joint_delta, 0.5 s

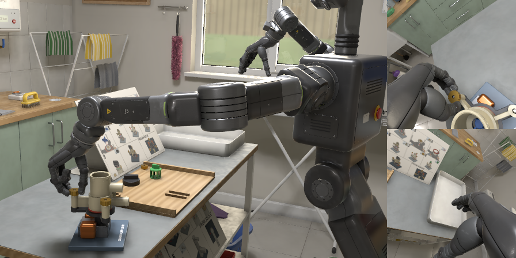R joints 97 51 -59 125 -102 106 -113, 392 -190 370, 0 0 -100, 100 0 0, 96, tips 15 -12 123, 21 106 124, 4 106 125, -13 107 122, -28 104 102. L joints 29 89 -38 79 85 -53 17, 403 635 129, -11 -9 -99, -91 -40 14, 19, tips 15 -29 125, 23 -64 125, 6 -62 125, -10 -41 65, -21 -39 58. Torso joints 367. Base. Camera -451 1282 539, 59 -77 -23, -79 -61 4

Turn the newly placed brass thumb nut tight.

R500501500500500500500500 L498500501478567511390484t502481494i499509497m500509496r500500494l501500496 B500500500
